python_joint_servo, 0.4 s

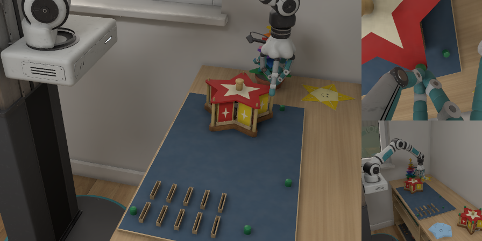R joints -24 55 70 0 55 6, 670 270 910, 0 0 -100, 95 31 0, 0, tips 0 -6 146, 111 -36 131, 6 3 150, -7 5 149, -112 -36 130. Torso joints 725. Base. Camera 691 -1012 1561, -21 81 -54, 97 25 0
arm.servo_j([-0.415, 0.956, 1.228, 0.000, 0.952, 0.100])
arm.gripper.move(0.000)
arm.move_thumb(0.000, -0.006, 0.146)
arm.move_index(0.111, -0.036, 0.131)
arm.move_middle(0.006, 0.003, 0.150)
arm.move_ring(-0.007, 0.005, 0.149)
arm.move_little(-0.112, -0.036, 0.130)
torso.move(0.725)
base.move(0.000, 0.000, 0.000)

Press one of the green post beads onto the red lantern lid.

arm.servo_j([-0.416, 0.985, 1.217, -0.001, 0.943, 0.101])
arm.gripper.move(0.044)
arm.move_thumb(0.000, 0.027, 0.116)
arm.move_index(0.101, -0.033, 0.139)
arm.move_middle(-0.021, -0.029, 0.119)
arm.move_ring(0.016, -0.023, 0.120)
arm.move_little(-0.102, -0.033, 0.138)
torso.move(0.724)
